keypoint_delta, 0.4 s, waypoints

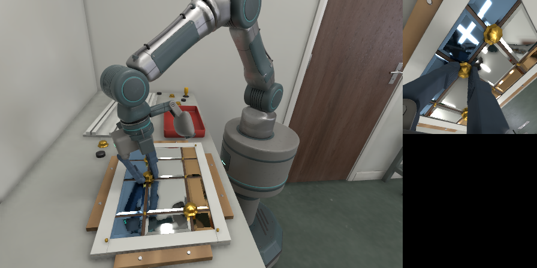R -104 371 444, 17 98 10, 83 -20 52, 22. Base. Camera 405, 4 48 88, 100 -8 0

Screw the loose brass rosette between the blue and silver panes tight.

R499500513521495487487504427 B500500500
